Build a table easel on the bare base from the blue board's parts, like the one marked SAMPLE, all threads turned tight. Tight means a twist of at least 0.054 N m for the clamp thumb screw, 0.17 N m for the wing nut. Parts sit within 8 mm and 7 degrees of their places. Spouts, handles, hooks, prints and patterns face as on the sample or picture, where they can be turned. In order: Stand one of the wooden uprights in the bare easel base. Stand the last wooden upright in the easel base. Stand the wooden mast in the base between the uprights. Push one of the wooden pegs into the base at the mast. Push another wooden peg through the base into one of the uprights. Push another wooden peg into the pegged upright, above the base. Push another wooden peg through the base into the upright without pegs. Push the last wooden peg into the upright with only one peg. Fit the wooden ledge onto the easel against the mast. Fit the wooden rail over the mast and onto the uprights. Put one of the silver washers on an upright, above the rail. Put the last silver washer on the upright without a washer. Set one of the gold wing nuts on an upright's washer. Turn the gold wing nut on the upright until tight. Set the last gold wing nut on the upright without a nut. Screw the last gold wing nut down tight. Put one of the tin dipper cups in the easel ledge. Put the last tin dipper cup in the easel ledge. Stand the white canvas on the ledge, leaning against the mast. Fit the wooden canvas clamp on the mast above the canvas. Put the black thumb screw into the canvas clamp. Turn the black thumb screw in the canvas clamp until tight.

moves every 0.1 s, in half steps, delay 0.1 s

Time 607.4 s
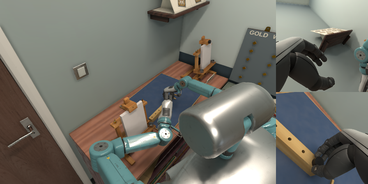C540 R541710477500600500420500560018t515529624i524561626m506563625e607655410 L528657414513542590494591459040t515481624i524426625m506425625e452649333

Rm500495498
Rt502511497
R500496500i498493498 L500492498498502500500t500506500i500494500m500494500
R500488500t502512497 L502480494496504502500t500512500i500489500m500489500
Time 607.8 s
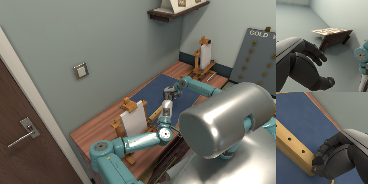C540 R541710477500600500420500560018t515529624i525561626m506562625e607655410 L528656414513542590494591459040t515481624i524426625m506425625e452649333

R500472500i498492498 L501454490490506505500t500512500i500488500m500488500
R500454500 L501426484482508505500e476420501
R500444496502498498500 L501406478478512507500e472390498
R499444490504496498500 L502396474476516507500m500499500e473376488
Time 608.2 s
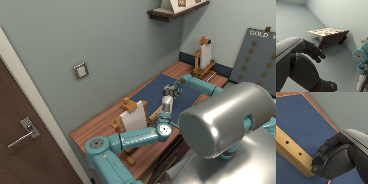C540 R540705477500600500420500560018t515529624i524561626m506562625e608653411 L528648412515549586490587453063t515492624i524414625m506414626e449640334

R498454474512492493500t502513496 L496400472475516510500e474374473
R495466452519484489500m500495498e544484497 L486410467473516510500e471374452
R494476436525480486500t502514496e528490500 L468428460471516510500e466386430
R494480430527478486500i498491497e546492491 L445444455471518510500e460398406
